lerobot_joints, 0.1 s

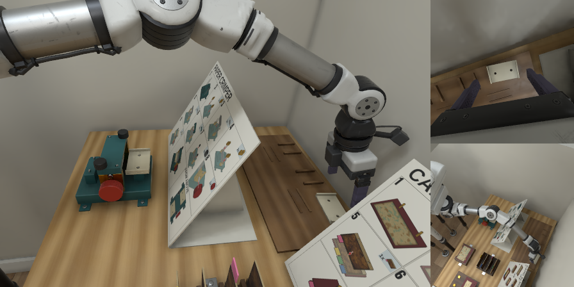R joints -5 106 141 50 43 53 -8, 961 -138 94, 23 -8 -97, -34 -94 0, 101. Torso joints 675. Base. Camera 490 -391 480, 37 74 -57, 91 -40 7
{"j1.pos": -5.4, "j2.pos": 106.0, "j3.pos": 140.9, "j4.pos": 50.1, "j5.pos": 43.3, "j6.pos": 52.9, "j7.pos": -7.6, "grip.pos": 92, "t1.pos": 675.5, "forward.pos": 0.0, "left.pos": 0.0, "turn_left.pos": 0.0}

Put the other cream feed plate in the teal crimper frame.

{"j1.pos": -5.5, "j2.pos": 105.6, "j3.pos": 141.0, "j4.pos": 50.4, "j5.pos": 43.6, "j6.pos": 52.0, "j7.pos": -7.9, "grip.pos": 92, "t1.pos": 675.4, "forward.pos": 0.1, "left.pos": 0.2, "turn_left.pos": 0.0}
